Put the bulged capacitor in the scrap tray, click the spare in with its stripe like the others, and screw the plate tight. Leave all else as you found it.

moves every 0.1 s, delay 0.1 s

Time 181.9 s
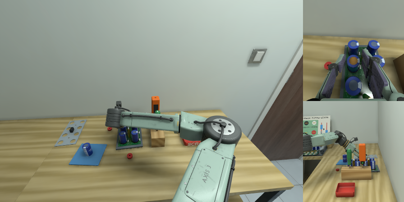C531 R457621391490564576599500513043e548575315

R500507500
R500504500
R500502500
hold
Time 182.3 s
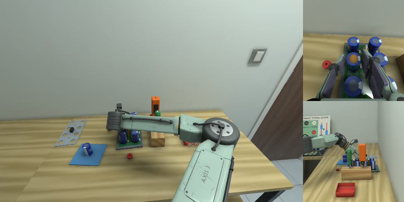C531 R457624391490564576599500513043e548577315

R500500500500500500482
hold
hold
hold
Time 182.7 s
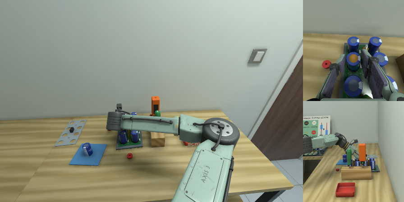C531 R457624391490564576599500513035e548577315

hold
hold
hold
hold
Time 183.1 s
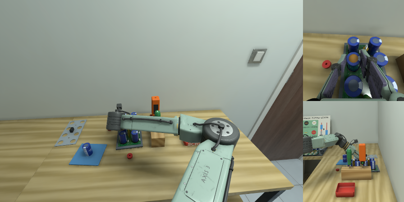C531 R457624391490564576599500513034e548577315

R500499500
R500496500
R500490500
R500483500
R500474500
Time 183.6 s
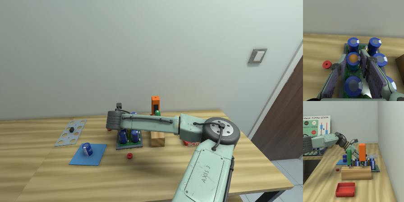C531 R457622391490564576599500513034e548576315

R500458500
R506453492500501500500
R515461479500503500500
R524473468500505500500e519480476
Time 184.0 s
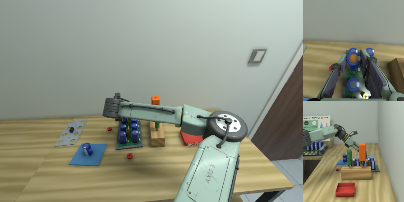C531 R458606390491564576599500512034e549568312

R530481460499507500500e521482472
R533487458498507500500e524488469
R536489458499508500500e524491467
R539491460499508500500e525494463
